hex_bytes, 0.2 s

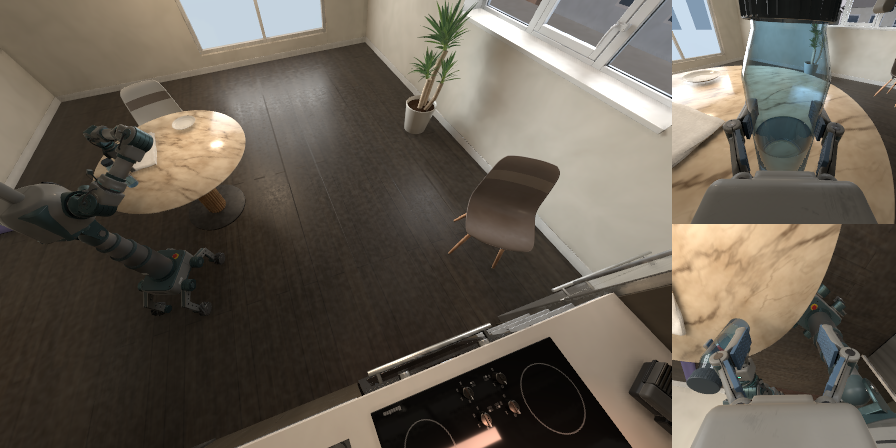R -1239 910 965, 0 100 0, 64 0 -77, 85. L -1409 1015 1024, 67 1 74, 74 1 -67, 66. Base. Camera 1948, -3 86 51, 100 4 0

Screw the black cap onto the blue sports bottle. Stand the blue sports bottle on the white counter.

9649B577B8008008001E89E66D38A68A67FB80A6B1800800800
